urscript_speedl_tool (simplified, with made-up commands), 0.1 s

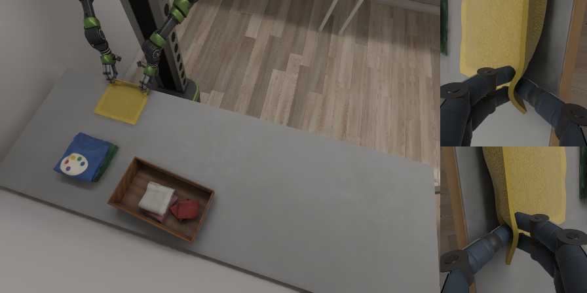R -636 1020 789, 4 62 -79, -18 -77 -61, 0, tips 0 -8 147, 12 6 148, -12 6 147. L -438 1020 730, -45 62 -64, 18 77 61, 0, tips 0 9 146, 12 -7 147, -12 -7 147. Base. Camera 1835, 1 94 34, 100 -1 0

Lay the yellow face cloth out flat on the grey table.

right: speedl(in_tool([-0.002, -0.036, -0.013, 0.00, 0.00, 0.00]), a=5)
right: rq_move(255)
right: set_thumb([0.000, 0.000, 0.000])
right: set_index([0.000, 0.000, 0.000])
right: set_middle([0.000, 0.000, 0.000])
left: speedl(in_tool([0.002, 0.041, -0.005, 0.07, 0.03, 0.11]), a=5)
left: rq_move(255)
left: set_thumb([0.000, 0.000, 0.000])
left: set_index([0.000, 0.000, 0.000])
left: set_middle([0.000, 0.000, 0.000])
set_base([0.000, 0.000, 0.00])
